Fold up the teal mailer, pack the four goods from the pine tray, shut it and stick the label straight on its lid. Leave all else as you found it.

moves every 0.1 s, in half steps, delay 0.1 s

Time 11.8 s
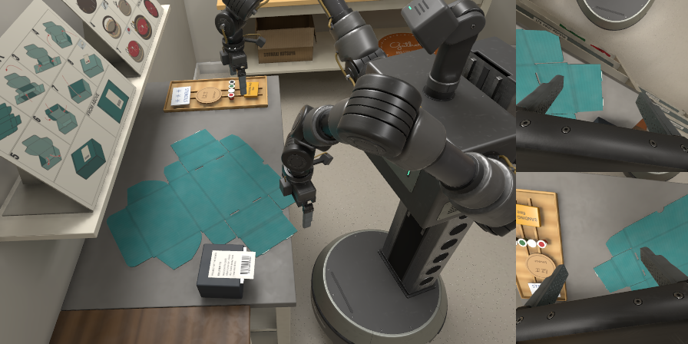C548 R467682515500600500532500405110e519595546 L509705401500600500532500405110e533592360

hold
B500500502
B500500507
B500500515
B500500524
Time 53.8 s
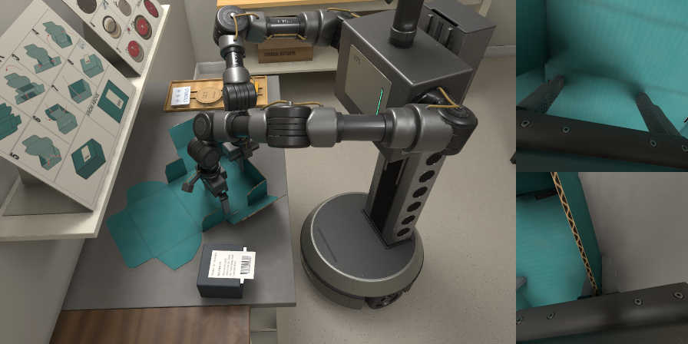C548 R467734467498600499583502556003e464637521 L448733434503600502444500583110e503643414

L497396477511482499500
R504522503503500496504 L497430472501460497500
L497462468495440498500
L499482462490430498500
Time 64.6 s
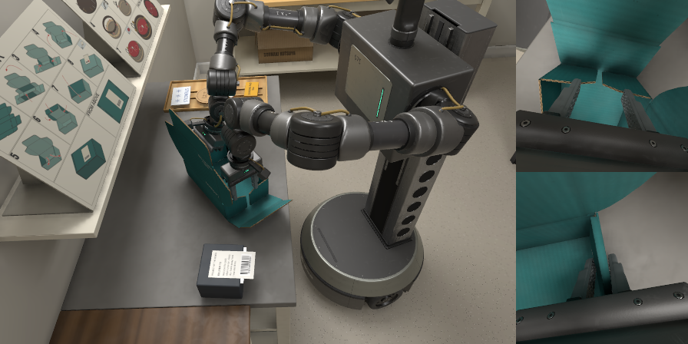C548 R431727470458588479440490579020e463633536 L471717426499600501418499443062e513628385

R491520509
hold
hold
R495524503
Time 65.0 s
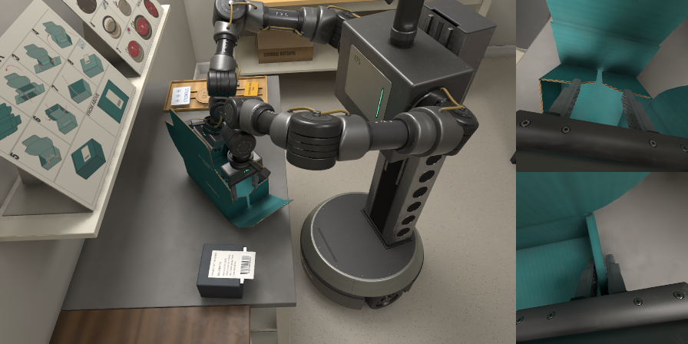C548 R430728471457588480440488579015e463633536 L471717426499600500418500443062e513627385

R495532503505502502510
R496540500 L503528501
R496544502506502499503
R496542502
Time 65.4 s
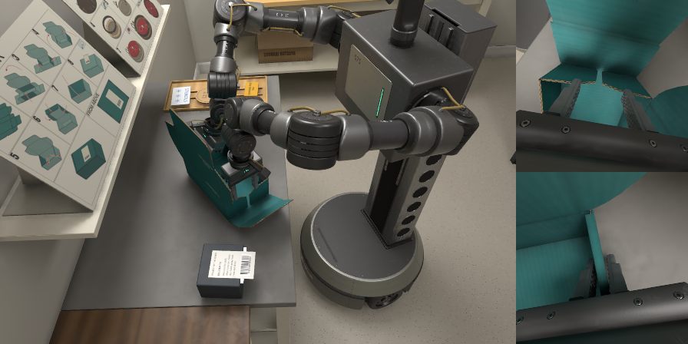C548 R430730471457588481440488579024e463634535 L471717426499600500418499443062e513628385

R496536500502502504495
R493536499
R492538497498502505500
hold
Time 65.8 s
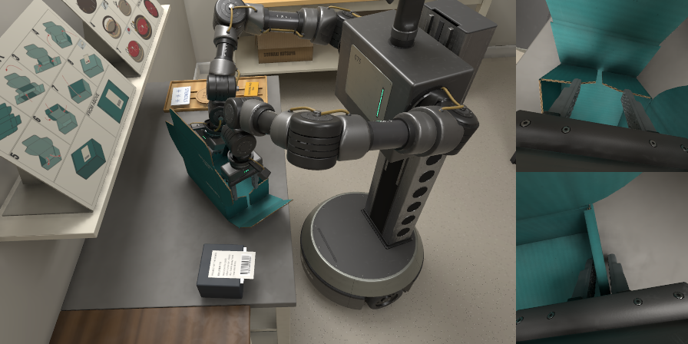C548 R431731471459590484440487579020e463635533 L472717426499600500418499443062e513628385

hold
R491534496
hold
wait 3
R494524492482502500488
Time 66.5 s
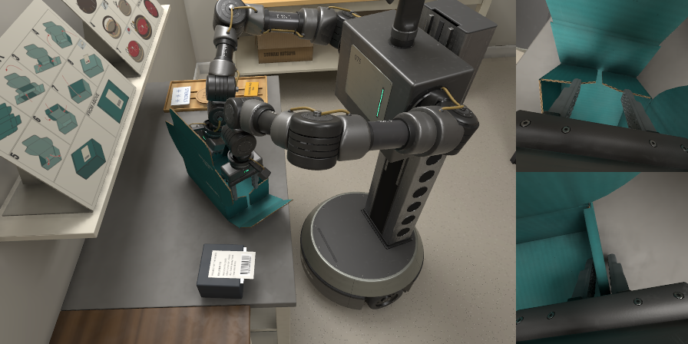C548 R431731472460590485440487579020e463635533 L472717426499600500418499443062e513628385

R496516488471502492500 L503520501499502498500
R493516490473502496500 L509484500498506501500
R489516496486502503500 L516442501499514507503
L514416493502532517500e541432466
